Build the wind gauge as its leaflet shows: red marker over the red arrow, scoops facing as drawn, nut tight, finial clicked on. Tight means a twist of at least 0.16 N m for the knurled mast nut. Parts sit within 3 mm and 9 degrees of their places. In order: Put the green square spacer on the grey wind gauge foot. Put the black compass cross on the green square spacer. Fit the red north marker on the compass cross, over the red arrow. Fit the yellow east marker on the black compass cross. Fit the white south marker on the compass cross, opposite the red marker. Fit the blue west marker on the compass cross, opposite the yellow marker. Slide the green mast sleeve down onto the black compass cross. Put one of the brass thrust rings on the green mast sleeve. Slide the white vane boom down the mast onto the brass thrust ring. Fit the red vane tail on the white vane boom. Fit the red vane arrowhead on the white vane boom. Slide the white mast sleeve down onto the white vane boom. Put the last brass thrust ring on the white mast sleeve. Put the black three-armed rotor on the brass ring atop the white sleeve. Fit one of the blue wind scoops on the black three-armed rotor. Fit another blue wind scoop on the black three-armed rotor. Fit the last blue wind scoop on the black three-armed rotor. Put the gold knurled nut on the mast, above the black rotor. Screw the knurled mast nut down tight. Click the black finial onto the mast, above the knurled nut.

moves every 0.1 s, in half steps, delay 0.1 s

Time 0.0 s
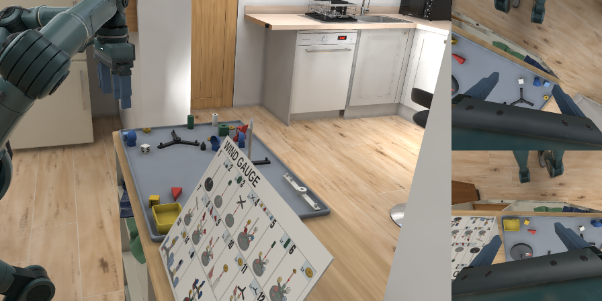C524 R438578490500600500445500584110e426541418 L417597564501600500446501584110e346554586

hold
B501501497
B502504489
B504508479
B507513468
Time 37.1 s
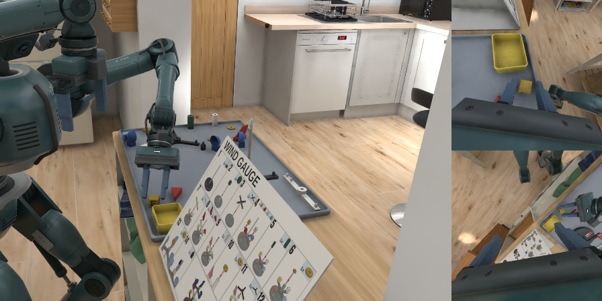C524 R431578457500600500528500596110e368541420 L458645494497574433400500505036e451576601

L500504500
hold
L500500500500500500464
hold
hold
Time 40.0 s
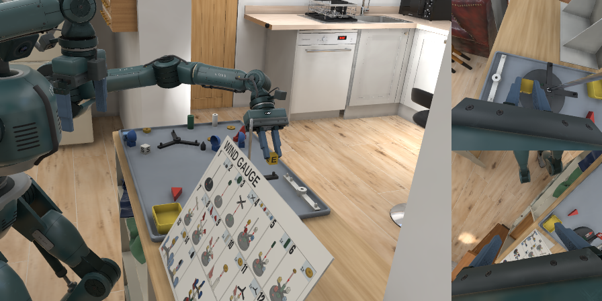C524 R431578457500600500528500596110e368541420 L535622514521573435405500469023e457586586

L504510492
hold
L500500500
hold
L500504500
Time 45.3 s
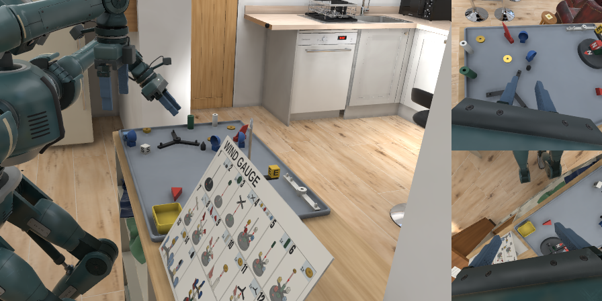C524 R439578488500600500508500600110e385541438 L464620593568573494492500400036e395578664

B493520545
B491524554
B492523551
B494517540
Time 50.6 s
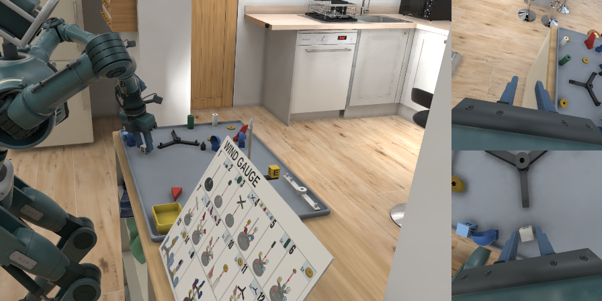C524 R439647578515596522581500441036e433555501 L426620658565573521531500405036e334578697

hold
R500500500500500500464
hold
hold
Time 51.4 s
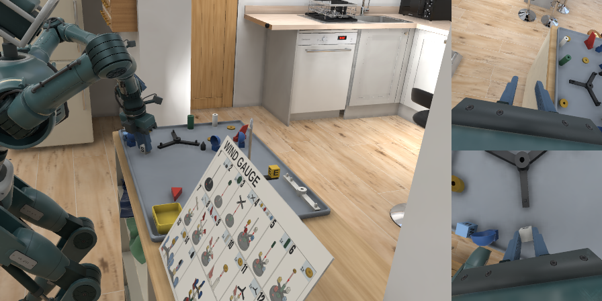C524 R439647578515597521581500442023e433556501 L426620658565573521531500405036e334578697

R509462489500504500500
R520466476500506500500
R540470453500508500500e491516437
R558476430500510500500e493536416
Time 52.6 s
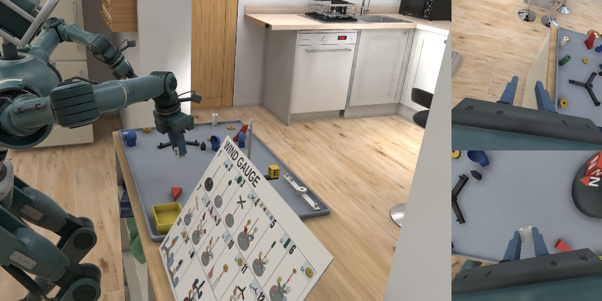C524 R472631538520596517564501423023e424573464 L426620658565573521531500405036e334578697

R570484417500518500500e491530477
R570484417499518498500e493524483
R569486415499518498500e497510492
R570484417499516498500e499502498
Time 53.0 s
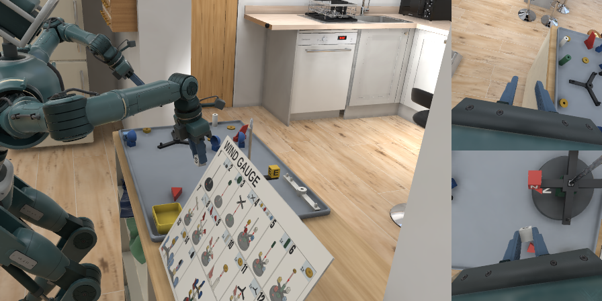C524 R488628519522597514553501415023e422578460 L426620658565573521531500405036e334578697

R570484417500516500500
R570484417500516500500
R573486420499514498500
R576488425499514498500
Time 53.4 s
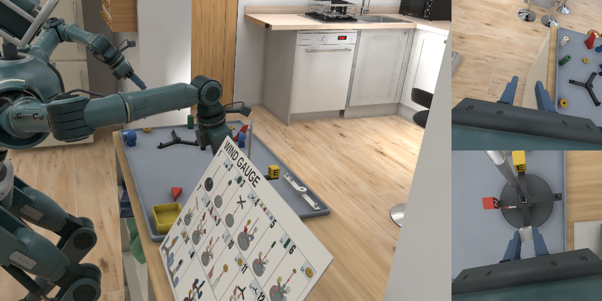C524 R503624501523597512542501409023e423578460 L426620658565573521531500405036e334578697

R582496446499512498500
R582506467499512498500
R566510492498508497500
R544510505498506497500
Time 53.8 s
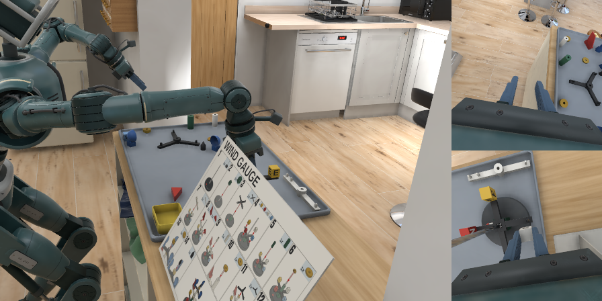C524 R520624490524597510534501406023e432579471 L426620658565573521531500405036e334578697

R521506509
R506502505500500500500
hold
hold
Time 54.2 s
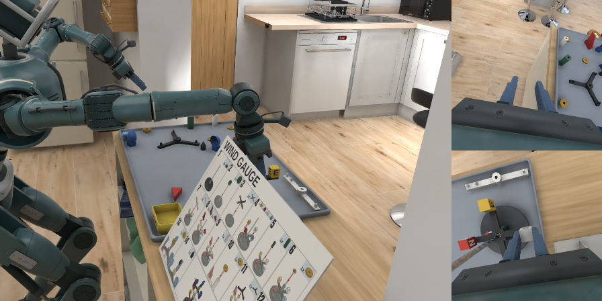C524 R524625491525597509533500405023e436580477 L426620658565573521531500405036e334578697

R501506502
R501512502
R501516502
R500516500
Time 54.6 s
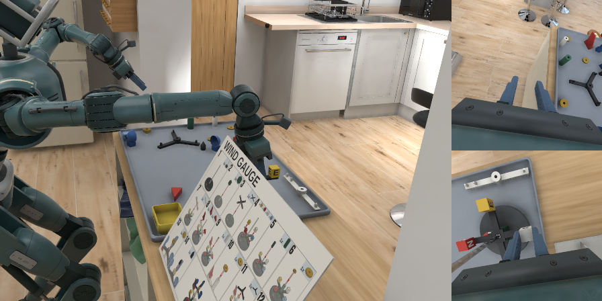C524 R524627492525597509533500406023e436580477 L426620658565573521531500405036e334578697

R500518500502500499500
R500520500
R500514500
hold
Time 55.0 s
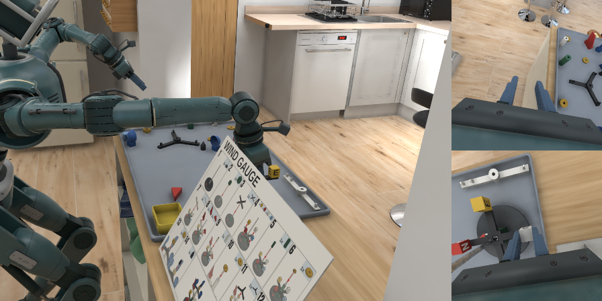C524 R524631492525596510533501406023e436582476 L426620658565573521531500405036e334578697

hold
R500500500500500500513
hold
hold
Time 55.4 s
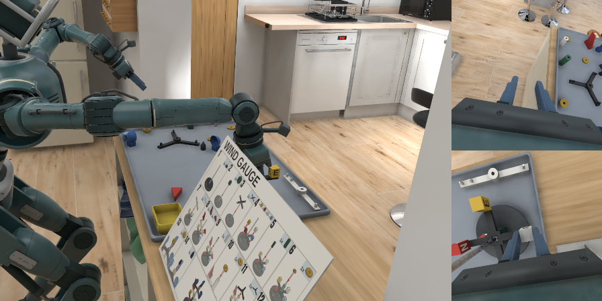C524 R524631492525596510533501406030e436582476 L426620658565573521531500405036e334578697

hold
R497496500
R488486497500498500500
R475476493500496500500
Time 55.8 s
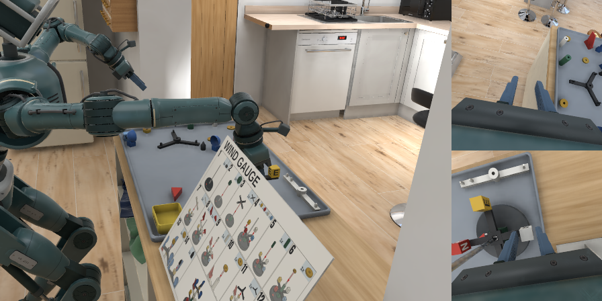C524 R524631492525596510533501406036e436582476 L426620658565573521531500405036e334578697

R467474499499492498500e474480467
R463474514500486497500
R449476542502480499500
R435478564502478499500
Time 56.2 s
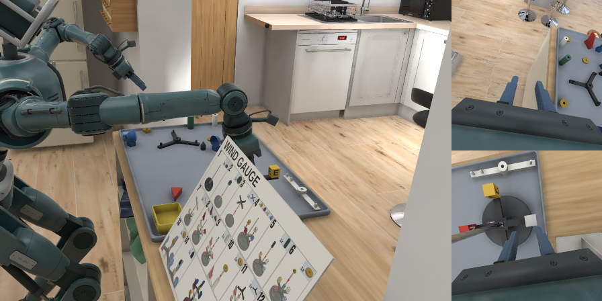C524 R516625493526596512540500409036e430579469 L426620658565573521531500405036e334578697

R429478579502474496500
R428480585504470495500
R427486587505466496500
R427490587505462496500e486496488
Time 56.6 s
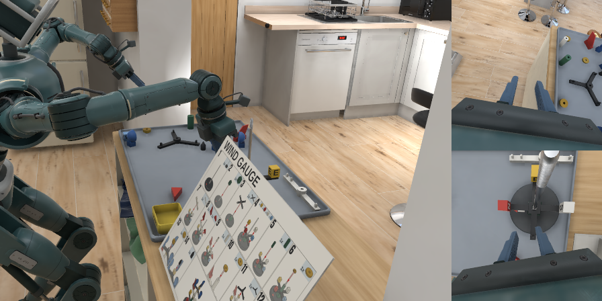C524 R500621510526595518558500419036e423578461 L426620658565573521531500405036e334578697

R427494587505460496500e490492493
R427498587506462498500
R426502589506462498500
R426506586506462498500
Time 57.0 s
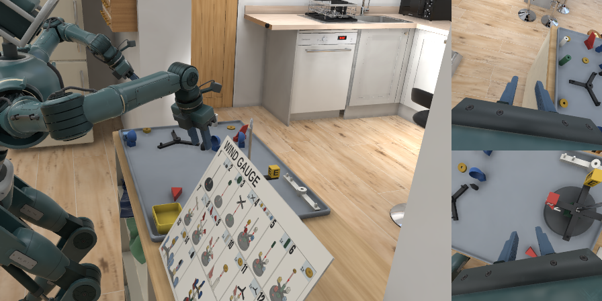C524 R484620529522593528579500439036e421577459 L426620658565573521531500405036e334577697

R426510586506462498500
R426514586506464498500
R428514585506462498500e516488523
R426516586506460498500
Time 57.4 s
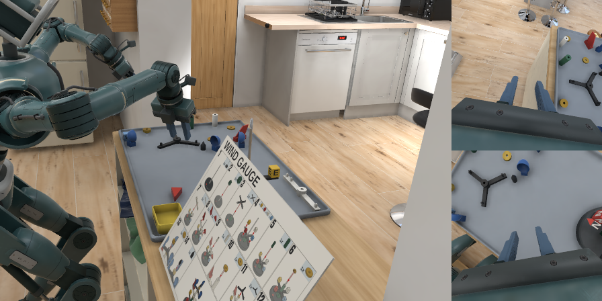C524 R470622546516592536592500460036e423577461 L426620658565573521531500405036e334577697

R428514585507462500500
R427516583507462500500
R427516583507462500500
R425516584506464501500e533486555
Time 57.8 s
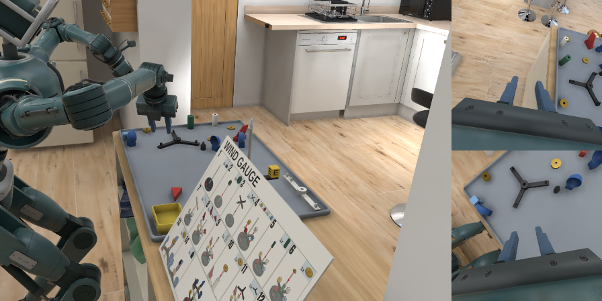C524 R452626566504590544600500492036e429575469 L426620658565573521531500405036e334577697

R427516583506466501500e532484561
R426516581506468501500e532490568
R426514581507470503500e531494574
R427516583507470503500
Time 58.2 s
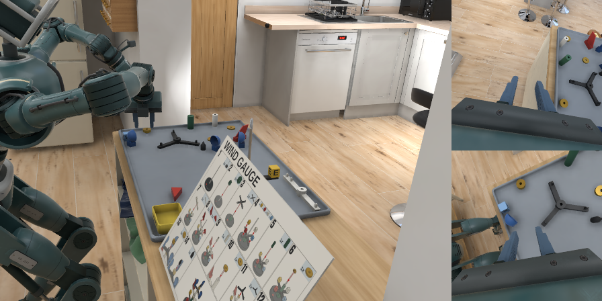C524 R435629584492588546598500518036e436572482 L426620658565573521531500405036e334578697

R432514579506474501500
R439514569503480500500
R455510550503486500500
R471506531503492500500
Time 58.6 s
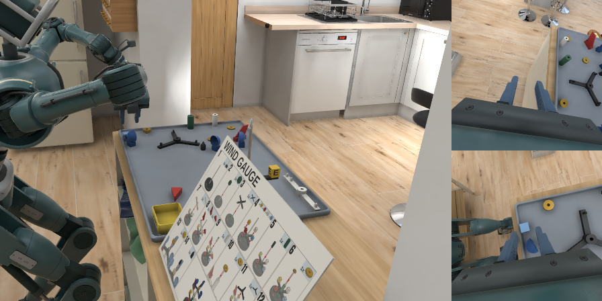C524 R421632601482587546594500535036e442572500 L426620658565573521531500405036e334577697

R486502515
hold
hold
hold
hold
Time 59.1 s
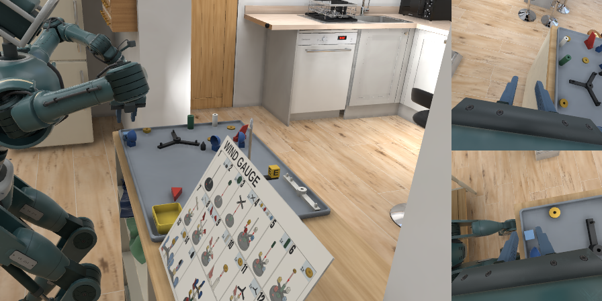C524 R418633603481586547593500537036e442572505 L426620658565573521531500405036e334578697

R500518500
R500538500
R500550500e506514508
R500548500e505514511
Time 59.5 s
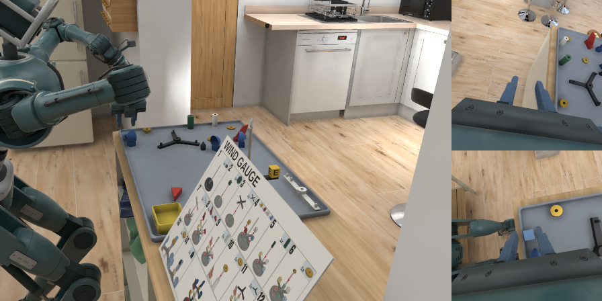C524 R418637603481586547593500537036e443573506 L426620658565573521531500405036e334578697

R500540500e506514508
R502532499500500500464e505512504
R500516500e502506503
R500504500
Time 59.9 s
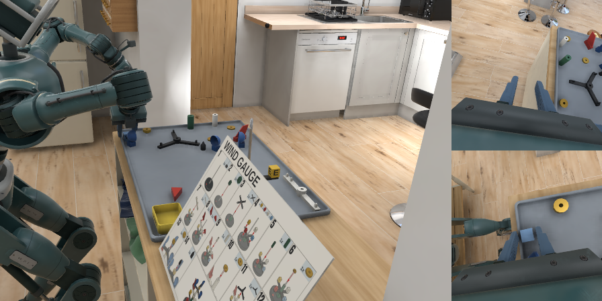C524 R418646603481586547593500537032e444576507 L426620658565573521531500405036e334577697

R500500500
hold
hold
R500496500
R500480500500502500500
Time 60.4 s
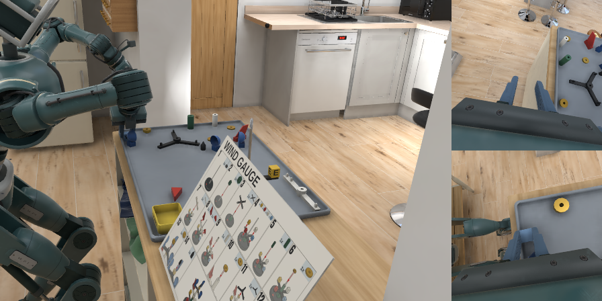C524 R418647603481586547593500537023e444577508 L426620658565573521531500405036e334578697

R502458499500506500500
R506442495500514500500
R515434487500522500500
R536436461500526500500e475464442
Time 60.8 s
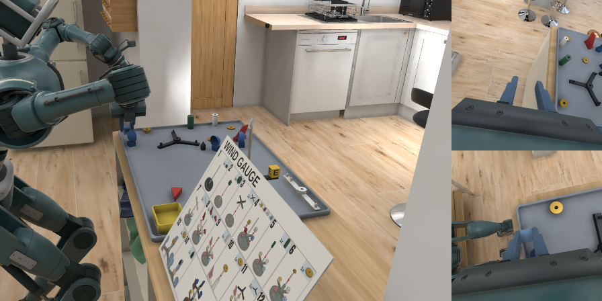C524 R419639603484586548595500532023e443572505 L426620658565573521531500405036e334578697

R555444436500530500500e470476415
R564456421501536502500e466490406
R570466419500540500500
R574474414498544501500
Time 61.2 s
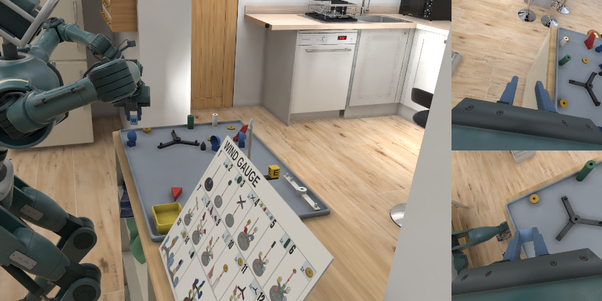C524 R429626591495586551600500509023e436567489 L426620658565573521531500405036e334578697

R575480413498546501500
R574488411499546498500
R574492411499544498500e457516435
R574496411498542501500e460518442
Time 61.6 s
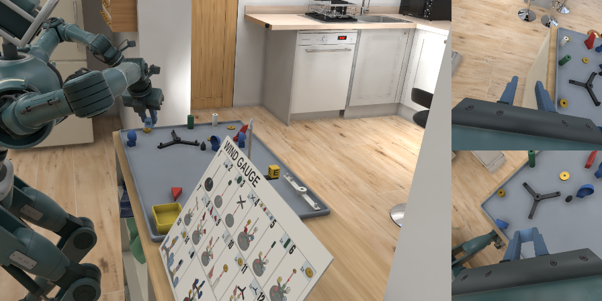C524 R445621572512586550597501475023e428570470 L426620658565573521531500405036e334578697

R576500410498542501500e465526449
R575504409499542498500e467530455
R575506409499542498500e470528462
R575506409497542500500
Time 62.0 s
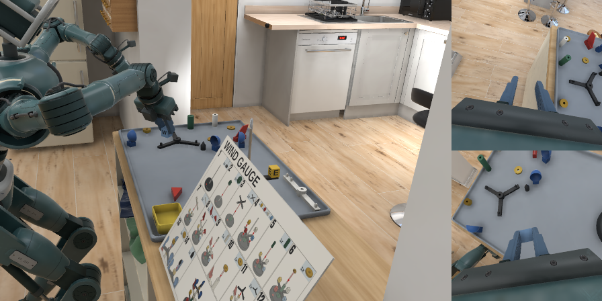C524 R462621552526586543584501446023e419576458 L426620658565573521531500405036e334578697

R575508409497542500500
R573508410500540500500
R572508408500538500500
R573508407499538498500
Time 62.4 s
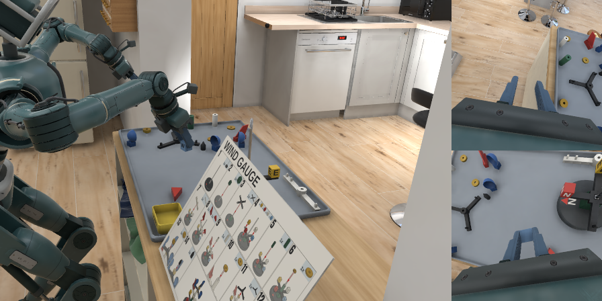C524 R478622532538586533564501423023e414582452 L426620658565573521531500405036e334578697

R572508408499536498500
R566506415498530501500
R561504424498524501500
R546504441499518498500
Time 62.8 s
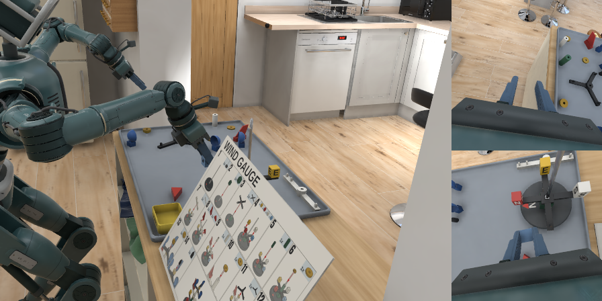C524 R493624513545587522542501409023e413585450 L426620658565573521531500405036e334578697

R529502462499512498500
R514500482
hold
hold
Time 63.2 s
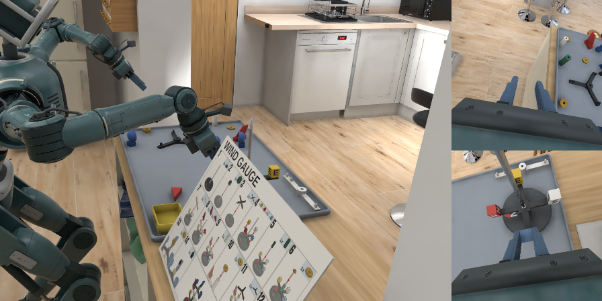C524 R500625503547587517533501406023e413586451 L426620658565573521531500405036e334577697

hold
R500508500
R500514500499500498500
R502518499
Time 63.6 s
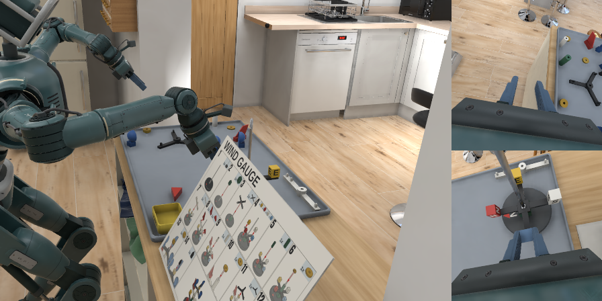C524 R501626503547586517533500406023e414586451 L426620658565573521531500405036e334577697

R500516500
R500518500
R500520500
R500514500
